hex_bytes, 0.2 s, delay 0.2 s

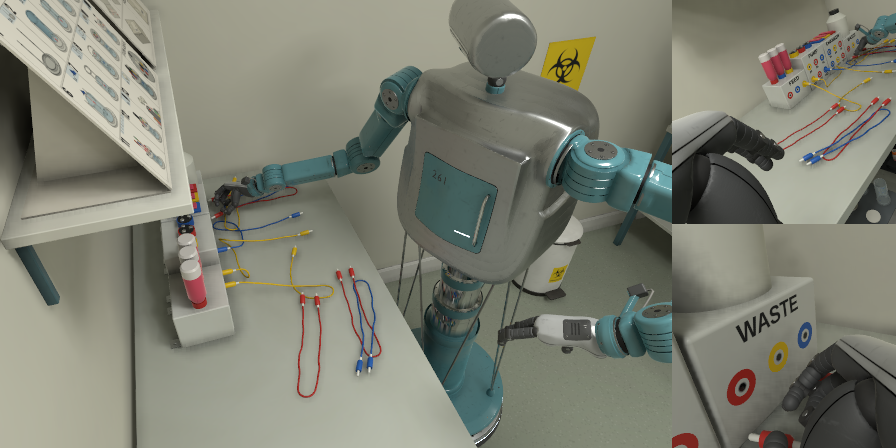R -379 952 1219, -60 67 -44, -59 -1 81, 11, tips 17 29 106, 18 66 108, 6 44 75. L 362 727 539, -9 92 37, 98 15 -14, 96, tips 15 12 123, 21 -106 124, 4 -106 125. Base. Camera 978, 0 64 77, 100 0 0

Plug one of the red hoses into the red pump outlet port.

79180485F800800800E1C800800800800800800800800800800800800800800800000800800800800800800800800800800800800
